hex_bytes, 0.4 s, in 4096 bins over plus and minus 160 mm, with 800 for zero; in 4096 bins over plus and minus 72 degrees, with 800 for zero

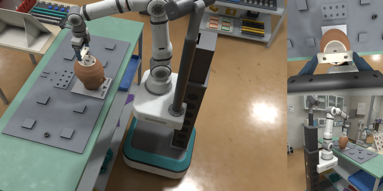R -283 1006 1050, 1 100 0, 25 0 97, 91. Base. Camera 1293, 2 79 61, 100 -3 0

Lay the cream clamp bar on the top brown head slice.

74A7F884980080080041A800800800
